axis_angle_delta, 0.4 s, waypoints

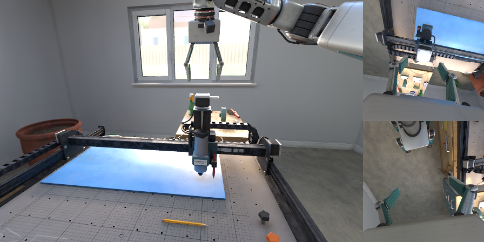R 417 41 1224, 0 0 -100, 0 100 0, 144. L 394 711 1176, 26 0 -97, 1 100 0, 94. Camera -254 694 1209, 94 15 -30, 15 -99 -1

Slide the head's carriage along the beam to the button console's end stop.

right position: 0.0 0.0 0.0; gripper: 14.4
left position: -0.4 0.0 1.5; rotation: -0.79 0.49 -0.37 0.3
